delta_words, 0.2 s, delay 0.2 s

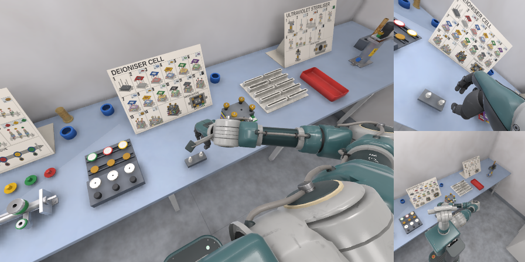R 23 595 362, 0 100 1, -43 -1 90, 30, tips 15 24 125, 23 69 126, 7 69 125, -10 40 66, -21 39 60. Base. Head -27 55. Camera 714, 0 82 57, 100 0 0

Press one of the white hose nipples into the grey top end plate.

R left 6 down 34 near 11 ccw 1t500500500i500500500m500500500r500500500l500500500
